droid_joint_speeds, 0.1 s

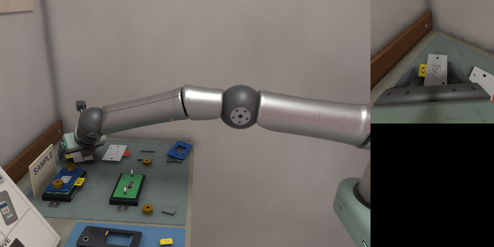R joints 4 78 -6 30 141 -44 69, 873 -200 882, 46 -56 -68, -77 -63 0, 91. Torso joints 516. Base. Camera 523 627 1337, 2 -92 -38, -100 -4 4

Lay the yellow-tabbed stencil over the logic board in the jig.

[0.00, 0.00, 0.00, 0.00, 0.00, 0.00, 0.00, 0.54, 0.000, 0.000, 0.000, 0.00]
